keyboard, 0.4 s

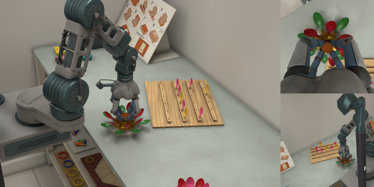R -45 1016 1481, 0 100 0, 65 0 76, 34, tips 0 -27 156, 27 0 157, 0 27 157, -26 0 157. Base. Camera 1085, 1 53 85, 100 -1 0

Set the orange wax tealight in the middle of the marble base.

> a1 f4 x15 thumb 0 -1 1 index 3 0 1 middle 0 4 2 ring -3 0 1
